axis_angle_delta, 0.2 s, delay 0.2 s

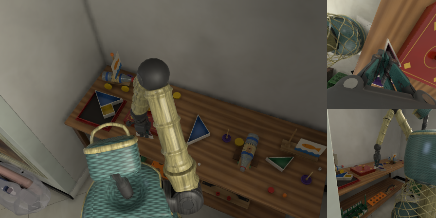R 521 -26 854, 0 0 -100, 95 -33 0, 3. Camera -337 -193 2309, 57 3 -82, -6 -100 -8

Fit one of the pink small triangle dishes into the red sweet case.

position: 9.1 5.6 0.1; rotation: 0.01 -0.01 1.00 27.1; gripper: 0.0
